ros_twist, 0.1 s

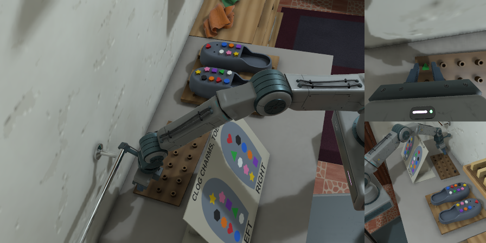R 798 95 36, 28 -10 -96, -34 -94 0, 32. Base. Camera 564 864 1272, 7 -63 -77, -100 -1 -8

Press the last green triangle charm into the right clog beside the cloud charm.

twist: {linear: {x: 0.000, y: 0.000, z: 0.000}, angular: {x: 0.00, y: 0.00, z: 0.00}}
gripper: {position: 0.016}
cmd_vel: {linear: {x: 0.000, y: 0.000}, angular: {z: 0.00}}
